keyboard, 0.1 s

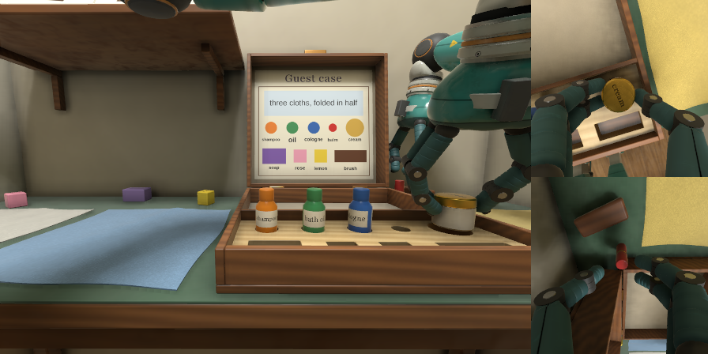R 300 34 469, -18 98 0, 4 1 -100, 36, tips 0 -27 146, 12 26 147, -12 26 147. L 224 56 249, 13 93 33, 94 -1 -34, 31, tips 0 24 145, 12 -24 146, -12 -24 146. Base. Head 0 7. Camera 119, 0 12 99, 100 0 0

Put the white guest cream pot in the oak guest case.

R> a1 f3 s1 L> a1 f1 k1 j1 x15
